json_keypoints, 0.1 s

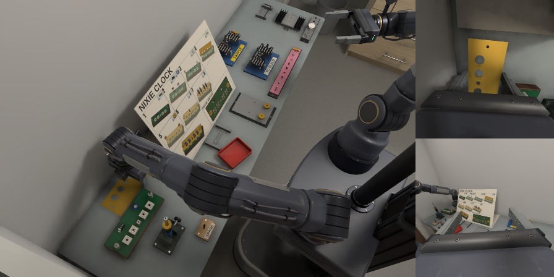R 326 -315 1110, 76 64 -7, 64 -76 -5, 110. L 586 376 812, 0 0 -100, -99 -16 0, 76. Camera 184 595 1759, 27 -44 -86, -80 -60 5
{"right": {"points": [234.2, -392.3, 1118.8, 283.7, -265.2, 1113.5, 367.4, -364.6, 1107.3]}, "left": {"points": [585.9, 376.0, 932.2, 539.1, 368.0, 812.1, 633.4, 383.4, 812.3]}}

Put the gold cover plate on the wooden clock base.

{"right": {"points": [234.2, -392.3, 1118.7, 283.9, -265.3, 1113.4, 367.4, -364.7, 1107.2]}, "left": {"points": [587.1, 376.2, 932.2, 558.7, 371.2, 812.2, 615.8, 380.5, 812.3]}}
